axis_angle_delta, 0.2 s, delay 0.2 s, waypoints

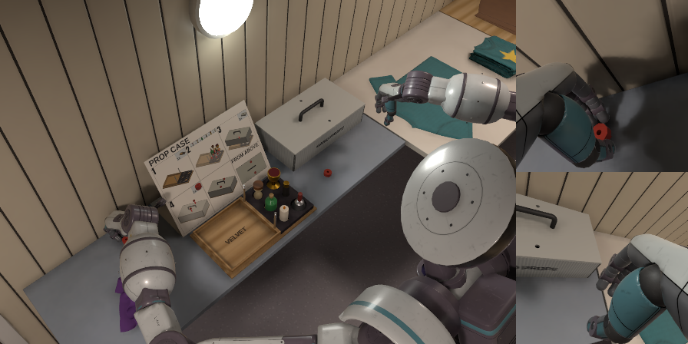R 622 -554 1007, 0 0 -100, 84 -55 0, 44, tips 21 26 154, 30 90 155, 6 90 154. L 934 365 823, 2 0 -100, -94 -33 -2, 29, tips 21 -34 153, 30 -82 155, 6 -83 154. Base. Camera -4 646 2230, 47 -44 -77, -68 -73 0

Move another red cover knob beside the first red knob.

right position: 0.0 0.0 0.0; rotation: 0.30 -0.21 0.93 0.5; gripper: 4.4; thumb: 0.0 -0.1 0.0; index: 0.0 0.1 0.0
left position: 0.0 0.1 0.0; rotation: 0.49 -0.86 -0.10 0.1; gripper: 0.6; thumb: 0.0 -0.5 0.0; index: 0.0 0.8 0.0; middle: 0.0 0.5 0.0
base: 0.0 0.0 0.0
